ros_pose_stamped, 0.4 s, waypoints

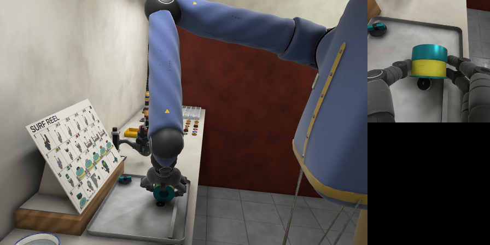R 587 -119 55, 13 -66 -74, -98 -20 0, 67, tips 0 -45 176, 15 46 178, -15 44 178. Base. Camera 376 808 578, 16 -95 -27, -98 -18 7
pose: {position: {x: 0.5868, y: -0.1190, z: 0.0548}, orientation: {x: 0.722, y: -0.591, z: 0.277, w: 0.230}}
gripper: {position: 0.0671}
thumb: {thumb_x: 0.0000, thumb_y: -0.0446, thumb_z: 0.1764}
index: {index_x: 0.0152, index_y: 0.0460, index_z: 0.1780}
middle: {middle_x: -0.0152, middle_y: 0.0440, middle_z: 0.1778}
base: {forward: 0.0000, left: 0.0000, turn_left: 0.000}

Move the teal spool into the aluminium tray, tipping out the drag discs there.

pose: {position: {x: 0.5813, y: -0.0896, z: 0.0547}, orientation: {x: 0.722, y: -0.591, z: 0.277, w: 0.229}}
gripper: {position: 0.0521}
thumb: {thumb_x: 0.0000, thumb_y: -0.0235, thumb_z: 0.1723}
index: {index_x: 0.0152, index_y: 0.0285, index_z: 0.1749}
middle: {middle_x: -0.0152, middle_y: 0.0275, middle_z: 0.1750}
